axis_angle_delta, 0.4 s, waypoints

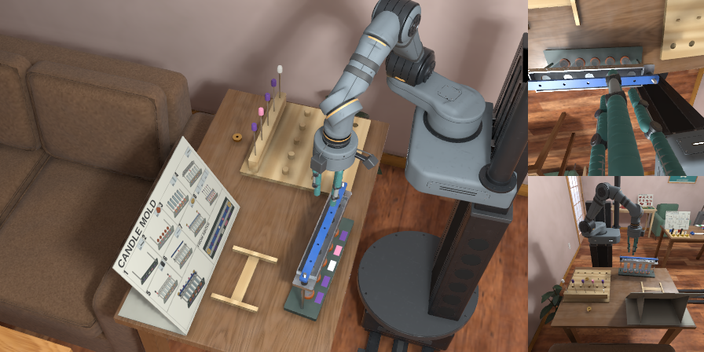R 335 279 247, 1 2 -100, 55 -84 -1, 42. Base. Camera 241 1234 1498, 16 -60 -78, -97 -25 -1

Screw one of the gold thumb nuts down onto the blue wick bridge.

position: 2.6 -13.3 -3.5; rotation: -0.03 -0.01 1.00 26.1
base: 0.0 0.0 0.0
